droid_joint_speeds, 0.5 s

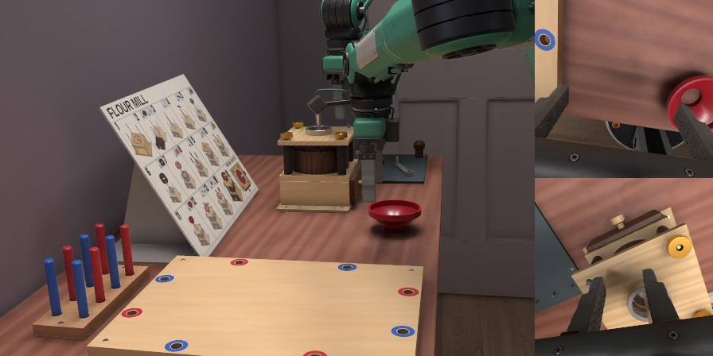R joints 115 25 -119 110 -73 67 91, 517 -72 996, 0 1 -100, 27 96 0, 39. L joints 99 59 -112 130 -96 76 -109, 428 249 925, 0 0 -100, -1 -100 0, 110. Torso joints 638. Base. Camera 317 1379 1253, 24 -93 -26, -97 -24 -6

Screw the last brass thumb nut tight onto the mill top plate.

[-0.07, 0.42, -0.01, 0.14, -0.17, 0.10, -1.49, 0.64, 0.00, 0.00, 0.00, 0.00, 0.00, 0.00, 0.00, 0.00, -0.001, 0.000, 0.000, 0.000]
